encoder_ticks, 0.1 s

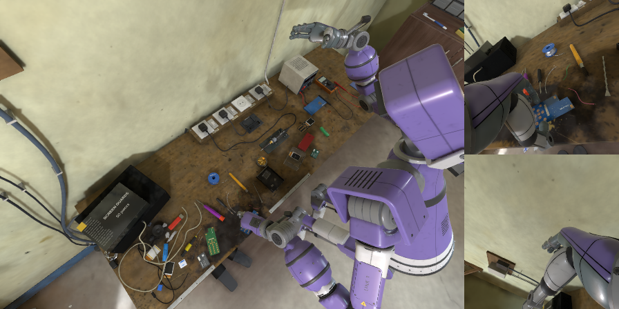R joints 78 33 -11 104 95 -50 69, 571 -89 1169, -10 98 17, 99 10 -3, 96, tips 15 -12 123, 21 106 124, 4 106 125, -13 107 122. L joints -23 33 27 135 19 -51 35, 277 380 685, 2 1 -100, -94 -34 -2, 23, tips 17 -20 107, 17 -72 108, 6 -44 64, -10 -43 57. Torso joints 327. Camera 265 573 1618, 29 -34 -90, -66 -75 7
2931,2421,1923,3235,3126,1483,2834,96,15,-12,123,21,106,124,4,106,125,-13,107,122,1785,2421,2350,3585,2267,1464,2445,23,17,-20,107,17,-72,108,6,-44,64,-10,-43,57,327

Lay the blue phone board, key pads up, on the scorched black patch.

2931,2422,1923,3235,3126,1483,2834,96,15,-12,123,21,106,124,4,106,125,-13,107,122,1790,2420,2344,3580,2263,1466,2443,8,17,-24,105,18,-67,106,6,-44,63,-10,-43,58,327
